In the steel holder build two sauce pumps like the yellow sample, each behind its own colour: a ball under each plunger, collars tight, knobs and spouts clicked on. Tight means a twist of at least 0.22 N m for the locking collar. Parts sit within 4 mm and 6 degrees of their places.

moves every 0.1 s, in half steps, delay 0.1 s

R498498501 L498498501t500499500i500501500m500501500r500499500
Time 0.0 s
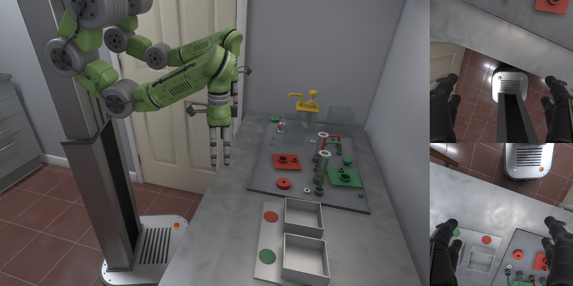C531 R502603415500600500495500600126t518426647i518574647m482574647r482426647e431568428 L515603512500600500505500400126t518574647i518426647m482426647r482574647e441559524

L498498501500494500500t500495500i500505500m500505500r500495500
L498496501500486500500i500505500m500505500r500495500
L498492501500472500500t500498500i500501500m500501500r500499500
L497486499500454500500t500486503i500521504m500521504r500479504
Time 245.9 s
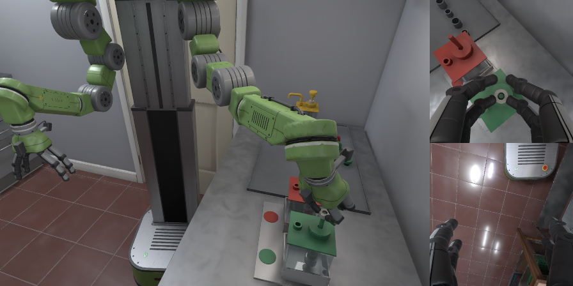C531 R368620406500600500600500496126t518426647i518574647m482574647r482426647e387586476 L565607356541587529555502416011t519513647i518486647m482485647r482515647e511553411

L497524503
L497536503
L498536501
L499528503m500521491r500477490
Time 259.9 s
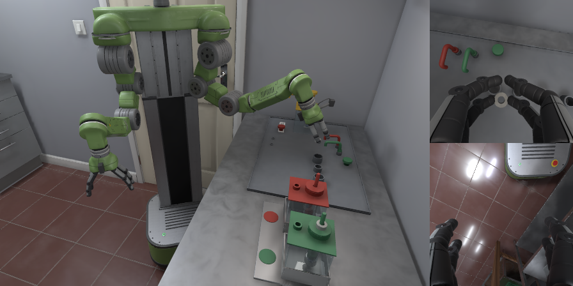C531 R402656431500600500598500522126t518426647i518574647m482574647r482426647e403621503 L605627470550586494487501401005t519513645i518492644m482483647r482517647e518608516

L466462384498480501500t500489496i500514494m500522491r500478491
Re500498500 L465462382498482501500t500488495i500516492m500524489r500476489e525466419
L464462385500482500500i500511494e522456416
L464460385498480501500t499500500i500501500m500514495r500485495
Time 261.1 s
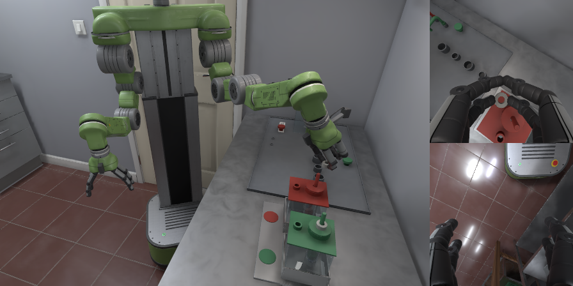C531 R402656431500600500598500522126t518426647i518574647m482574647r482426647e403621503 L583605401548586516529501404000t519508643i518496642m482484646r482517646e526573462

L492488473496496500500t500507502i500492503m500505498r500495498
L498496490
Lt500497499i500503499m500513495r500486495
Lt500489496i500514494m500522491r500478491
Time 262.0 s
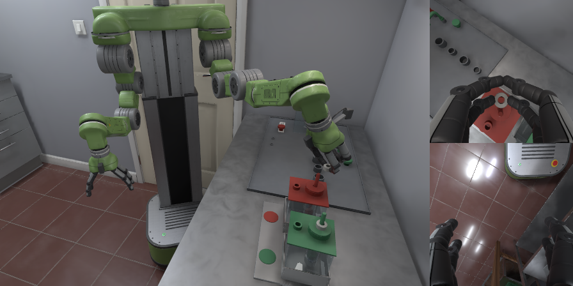C531 R402656431500600500598500522126t518426647i518574647m482574647r482426647e403621503 L582603395548587515531500405000t519508643i518496642m482484646r482517646e525567456

Lt500502501i500497501m500509497r500491497
Lt500493497i500509495m500518493r500482493
Lt500488495i500517492m500524489r500476489
L496498502i500514493r500476489
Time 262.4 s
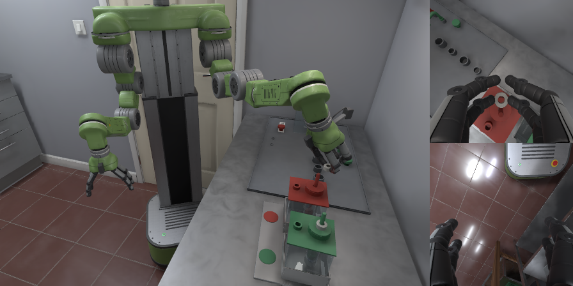C531 R402656431500600500598500522126t518426647i518574647m482574647r482426647e403621503 L582603396548587515531500405002t519511644i518493644m482484647r482517647e526567457

L486498498t500496498i500506497m500519491r500480491
L473498494t500503501i500496502m500509497r500490497
L468500492t500506502i500491503m500505498r500495498
L469502494498500501500i500492503
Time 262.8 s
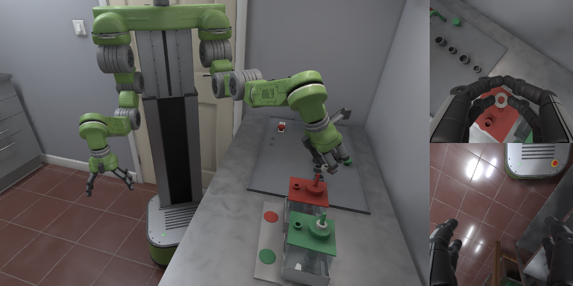C531 R402656431500600500598500522126t518426647i518574647m482574647r482426647e403621503 L579603395548587515531500405000t519509644i518496642m482484646r482517646e524567456

L479506496t500498499i500502499m500514495r500487495
L491510500t500490496i500514494m500522491r500478491
L501510502t500488495i500516492m500524489r500476489
L502510504r500476490
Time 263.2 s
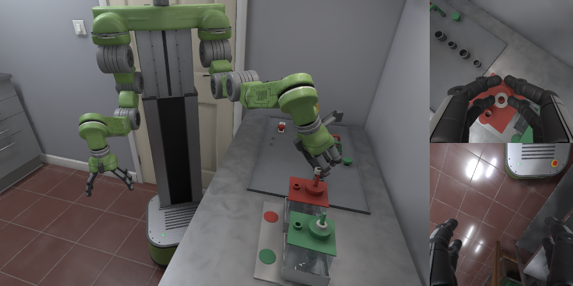C531 R402656431500600500598500522126t518426647i518574647m482574647r482426647e403621503 L575605393547587515531499405000t519509643i518495642m482484646r482517646e522569456

L500510504t500499500i500501500m500514495r500485495
L499510503t500507503i500492504m500505499r500495499
L499506503t500506502i500492503
Lt500502501i500497501m500509497r500491497
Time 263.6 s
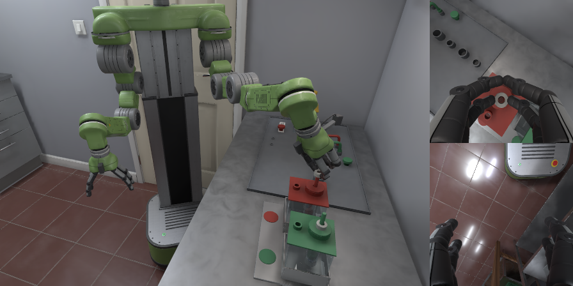C531 R402656431500600500598500522126t518426647i518574647m482574647r482426647e403621503 L575607394547587515531499405000t519510644i518494643m482484647r482517647e522570456

Lt500493497i500509496m500518493r500482493
Lt500488495i500517492m500524489r500476489
L499500503i500514493r500476489
L499506503t500496498i500506497m500519492r500480492
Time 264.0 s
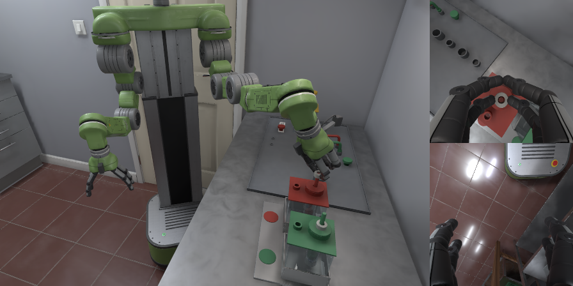C531 R402656431500600500598500522126t518426647i518574647m482574647r482426647e403621503 L575607394547587515531499405000t519508643i518496642m482484647r482517647e522571456

L499516503t500503501i500496502m500509497r500490497
L499530503t500507502i500492503m500505498r500495498
L499538503
L499534503t500498499i500503498m500513495r500486495
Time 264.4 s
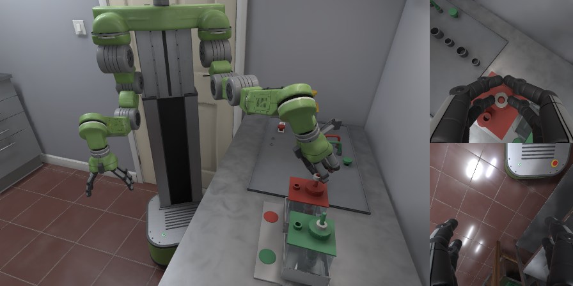C531 R402656431500600500598500522126t518426647i518574647m482574647r482426647e403621503 L575611393547587515531499405002t519511644i518493644m482483647r482517647e522573456

L499522503t500489495i500514493m500522490r500478490
L499508503500500500500t500488495i500516492m500524489r500476489
Li500511495
Lt500499500i500501500m500515495r500486495
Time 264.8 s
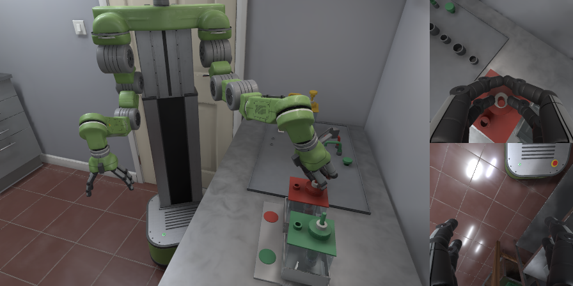C531 R402656431500600500598500522126t518426647i518574647m482574647r482426647e403621503 L575616393547587515531499405000t519508643i518497642m482484646r482516646e522576457

Lt500506503i500491504m500505499r500495499
Lt500506502
Lt500508502i500489503m500501499r500499499
Lt500512501i500485502m500494499r500506499
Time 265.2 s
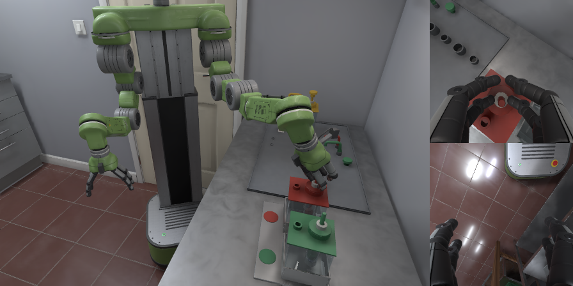C531 R402656431500600500598500522126t518426647i518574647m482574647r482426647e403621503 L575616394547587515531499405008t519514645i518490645m482483647r482517647e522576457

Lt500514501i500483502m500489500r500511500
Lm500489500r500511500
Li500493500m500493500
Lr500503500
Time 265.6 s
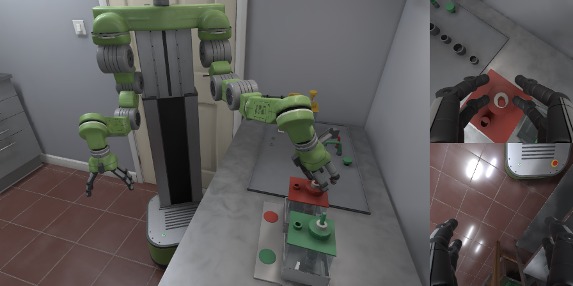C531 R402656431500600500598500522126t518426647i518574647m482574647r482426647e403621503 L575616394547587515531499405038t519527646i518474647m482474647r482526646e522576457

hold
hold
L499488503
L499476503
L499454503
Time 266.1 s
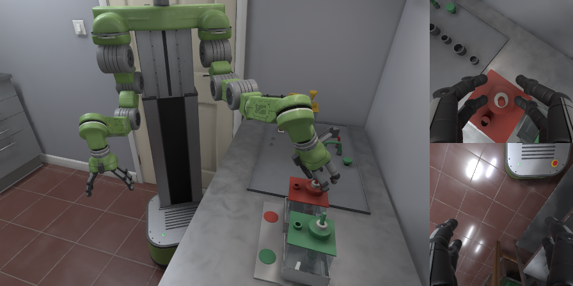C531 R402656431500600500598500522126t518426647i518574647m482574647r482426647e403621503 L575615394547587515531499405042t519529646i518471647m482471646r482529646e522576456

L499442503
L499446503
L497464503
L497482503
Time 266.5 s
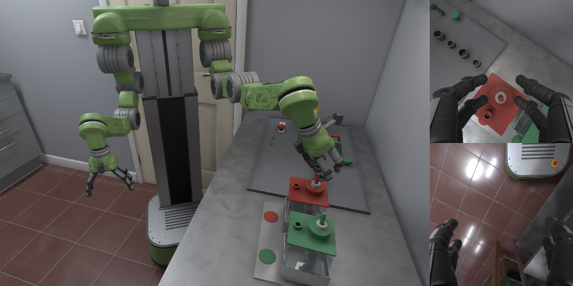C531 R402656431500600500598500522126t518426647i518574647m482574647r482426647e403621503 L575605394547587515531499405042t519529646i518471647m482471646r482529646e522570456

L499492503
hold
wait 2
L508504514499496503500t500498500i500502500m500502500r500498500
L519510527498490505500t500497499i500504499m500504499r500496499
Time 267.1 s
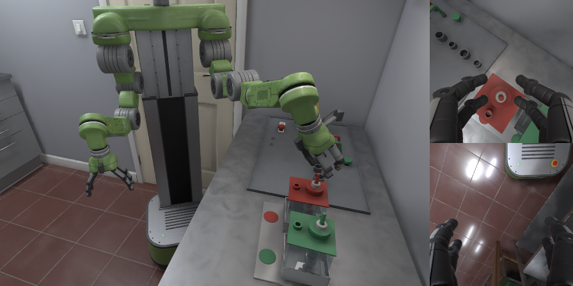C531 R402656431500600500598500522126t518426647i518574647m482574647r482426647e403621503 L575604394547587515531499405042t519529646i518471647m482471646r482529646e522568456

L536520545497484508500t500492498i500512497m500512497r500488497
L547526562495478509500t500499500i500502500m500502500r500498500
L563534581494470511500t500494499i500509498m500508498r500492498
L572540593491466515500t500503502i500495502m500495502r500505502
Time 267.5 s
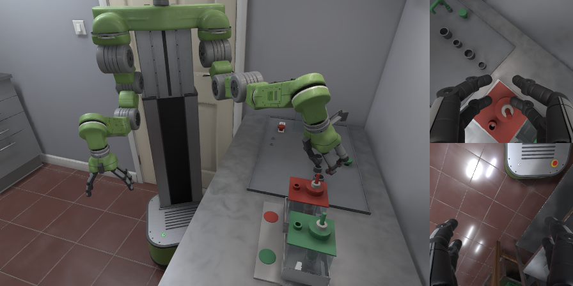C531 R402656431500600500598500522126t518426647i518574647m482574647r482426647e403621503 L582608402541589518541499409029t519523645i518479645m482478645r482522645e527571460

L576544597490464517500t500503501
L575544598489464516500
L575542600489464514500i500497500
L575544600488462512500
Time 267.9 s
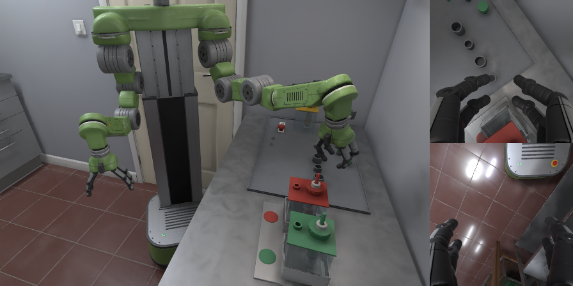C531 R402656431500600500598500522126t518426647i518574647m482574647r482426647e403621503 L597617420526594520562499422035t519526647i518475647m482474647r482526647e539577470

L575542600488462512500
L575542598487464510500
L575542600485464511500
L574544601484464509500
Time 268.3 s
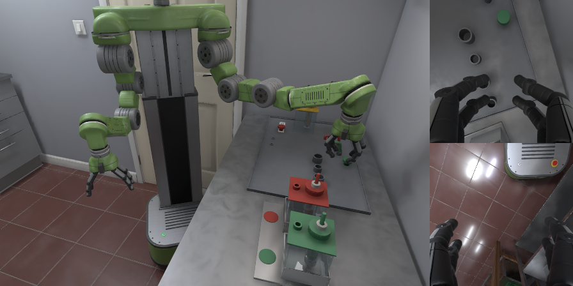C531 R402656431500600500598500522126t518426647i518574647m482574647r482426647e403621503 L611625438514598517579500439037t519526647i518474646m482474647r482526647e550584481

L573542599484464507500
L572542597485464505500
L564536585486468504500
L552530573488474503500
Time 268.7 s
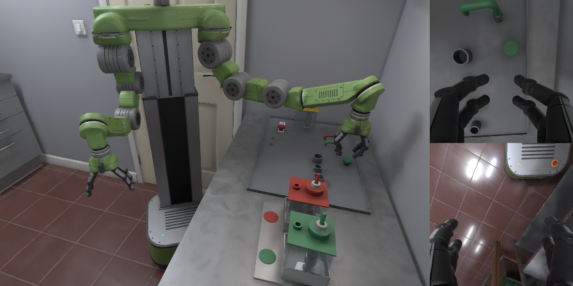C531 R402656431500600500598500522126t518426647i518574647m482574647r482426647e403621503 L629636460502600507593500464037t519526647i518473646m482474647r482526647e561589493

L537520554489482500500
L524512535493488499500
L511506519497494499500
hold
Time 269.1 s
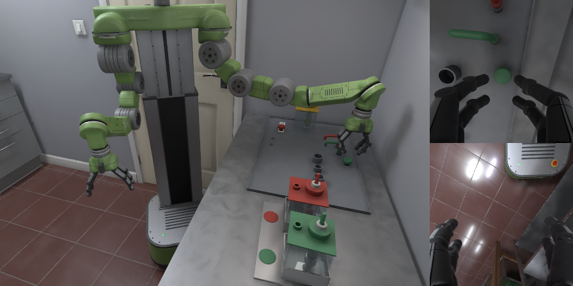C531 R402656431500600500598500522126t518426647i518574647m482574647r482426647e403621503 L638641471500600500598500478037t519526647i518473646m482474647r482526647e567590500

hold
hold
hold
L498508501
L497524499
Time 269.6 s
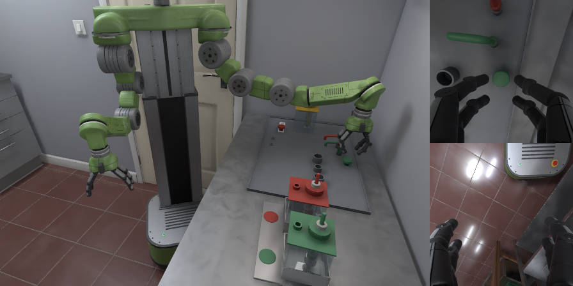C531 R402656431500600500598500522126t518426647i518574647m482574647r482426647e403621503 L639642472500600500598500479037t519526647i518473646m482474647r482526647e568590500

L497544499500498500500
L497556499
L497550499
L498536501
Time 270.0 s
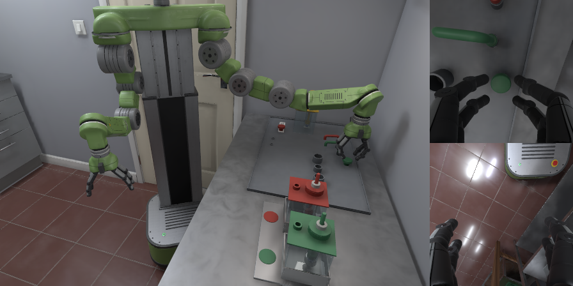C531 R402656431500600500598500522126t518426647i518574647m482574647r482426647e403621503 L639650472500600500598500480037t519526647i518473646m482474647r482526647e567593500

L498516501
hold
hold
hold
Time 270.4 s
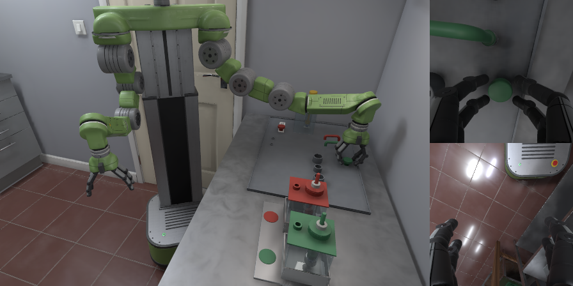C531 R402656431500600500598500522126t518426647i518574647m482574647r482426647e403621503 L639655471500600500598500480037t519526647i518473646m482474647r482526647e567594500

hold
Lt500497500i500503500m500503500r500497500
Lt500492500i500508500m500509500r500491500
Lt500488500i500512500m500512500r500488500
Lt500497500i500503500m500502500r500498500
Lt500493498i500510497m500511497r500490497
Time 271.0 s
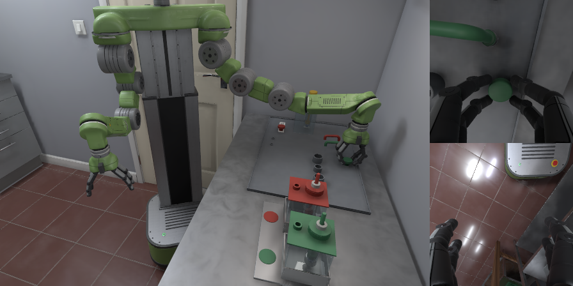C531 R402656431500600500598500522126t518426647i518574647m482574647r482426647e403621503 L639655471500600500598500480022t519518647i518480647m482481647r482519647e567595500

Lt500487494i500519492m500520491r500481491
Lt500481491i500527487m500528486r500473486
Lt500486494i500520491m500520491r500480491
L496496502m500518492
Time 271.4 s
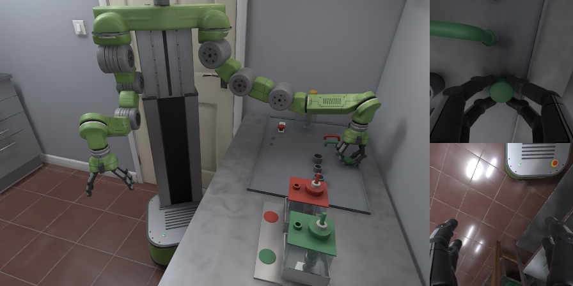C531 R402656431500600500598500522126t518426647i518574647m482574647r482426647e403621503 L639655471500600500598500480014t519515645i518485645m482486645r482514645e567595500

L496488502
L496476502499502498500
L492452493499506498500
L485430481500512500500
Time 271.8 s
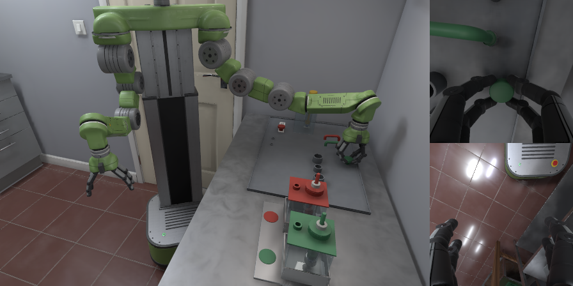C531 R402656431500600500598500522126t518426647i518574647m482574647r482426647e403621503 L639654471500600500598500480014t520515645i518485645m482487645r482514645e567595500

L472416453500518500500t499486494i500521491m500519492r500480492
L458416431501520502500t499484493i500524489m500522490r500477490
L451416419501522502500t499482491i500527486m500525487r500474487
L451416415500522500500t499481491i500528485m500526486r500473486
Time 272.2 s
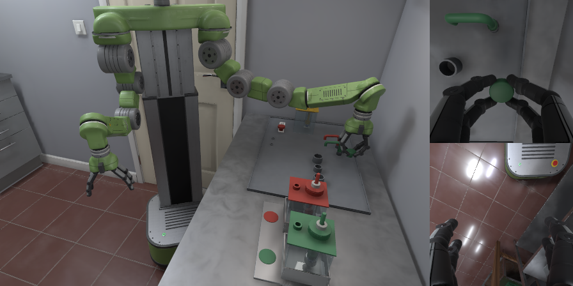C531 R402656431500600500598500522126t518426647i518574647m482574647r482426647e403621503 L634638463501600500595499469014t520514645i518485645m482487645r482514645e565589496

L449416415498522501500
L450416417498522501500t499484493i500525488m500522489r500477489
L450416417500522500500t498488495i501520492m501517493r501483493
L451418419501522502500m501517492
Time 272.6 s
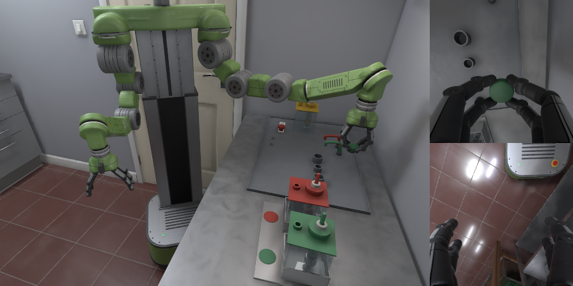C531 R402656431500600500598500522126t518426647i518574647m482574647r482426647e403621503 L623621445501600499589499454013t520514645i518485645m482487645r482513645e561579487

L455426428501518502500i501520491m501517492r501482492e486428458
L461436438500516500500i501520491m501517492r501482492e486436464
Re499500498 L472456458500512500500e489456476
Re499504498 L482472475498508501500e495474485
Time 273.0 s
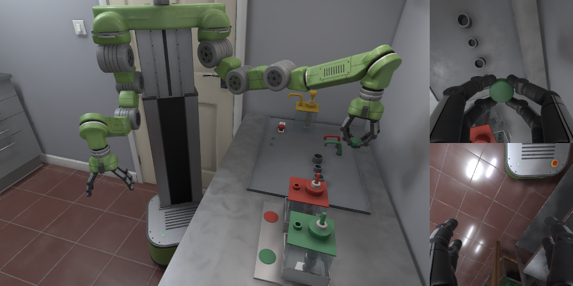C531 R402656431500600500598500522126t518426647i518574647m482574647r482426647e403620503 L614606430500600500582500442014t519515646i518485645m482487645r482514645e558565478

L491486491e499490494
Le499498498
hold
L496498502
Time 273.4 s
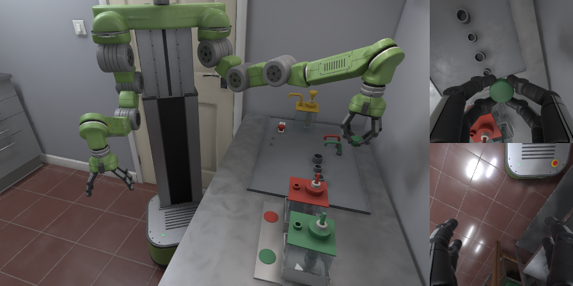C531 R402656431500600500598500522126t518426647i518574647m482574647r482426647e403621503 L612603426500600500579500439014t519515646i518485645m482486645r482514645e557562476

hold
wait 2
L495498502
hold
hold
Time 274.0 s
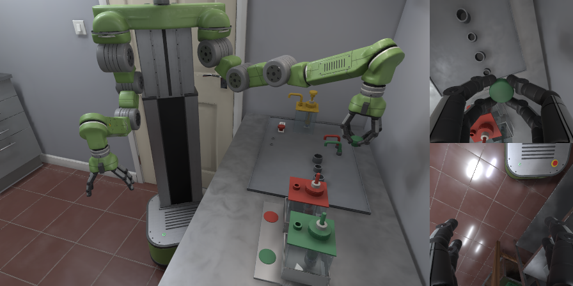C531 R402656431500600500598500522126t518426647i518574647m482574647r482426647e403621503 L612603426500600500580500439014t519515646i518485645m482486645r482514645e557562476

hold
B503498500
B512493500
B524486500
L495498494 B536479500
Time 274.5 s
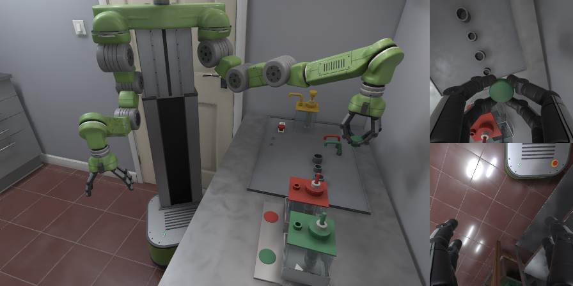C531 R402656430500600500598500522126t518426647i518574647m482574647r482426647e402621501 L612603426500600499580500439014t519515646i518485645m482486645r482514645e556562474

B545473500
B550470499
B549471499
B544474500
